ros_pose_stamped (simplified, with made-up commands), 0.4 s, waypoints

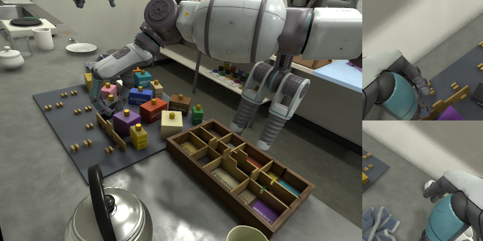R 591 -572 1163, 0 0 -100, 100 0 0, 119, tips 21 -14 152, 30 130 154, 6 130 155. L 808 -13 1014, 8 -1 -100, -99 11 -8, 13, tips 21 -41 153, 34 -74 155, 9 -75 155. Base. Camera 1030 478 1339, -57 -59 -56, -76 64 10
right_pose: {position: {x: 0.5910, y: -0.5720, z: 1.1627}, orientation: {x: 0.707, y: 0.707, z: -0.001, w: 0.000}}
right_gripper: {position: 0.1190}
right_thumb: {thumb_x: 0.0213, thumb_y: -0.0136, thumb_z: 0.1519}
right_index: {index_x: 0.0299, index_y: 0.1296, index_z: 0.1536}
right_middle: {middle_x: 0.0058, middle_y: 0.1303, middle_z: 0.1545}
left_pose: {position: {x: 0.8075, y: -0.0129, z: 1.0140}, orientation: {x: -0.666, y: 0.745, z: -0.032, w: 0.026}}
left_gripper: {position: 0.0130}
left_thumb: {thumb_x: 0.0212, thumb_y: -0.0412, thumb_z: 0.1532}
left_index: {index_x: 0.0342, index_y: -0.0743, index_z: 0.1547}
left_middle: {middle_x: 0.0093, middle_y: -0.0747, middle_z: 0.1547}
base: {forward: 0.0000, left: 0.0000, turn_left: 0.000}

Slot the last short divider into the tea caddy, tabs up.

right_pose: {position: {x: 0.5911, y: -0.5722, z: 1.1629}, orientation: {x: 0.707, y: 0.707, z: 0.000, w: 0.000}}
right_thumb: {thumb_x: 0.0212, thumb_y: -0.0135, thumb_z: 0.1519}
left_pose: {position: {x: 0.8189, y: -0.0275, z: 0.9855}, orientation: {x: -0.707, y: 0.706, z: -0.030, w: 0.036}}
left_gripper: {position: 0.0127}
left_thumb: {thumb_x: 0.0212, thumb_y: -0.0413, thumb_z: 0.1532}
left_index: {index_x: 0.0342, index_y: -0.0744, index_z: 0.1547}
base: {forward: 0.0004, left: -0.0001, turn_left: -0.001}
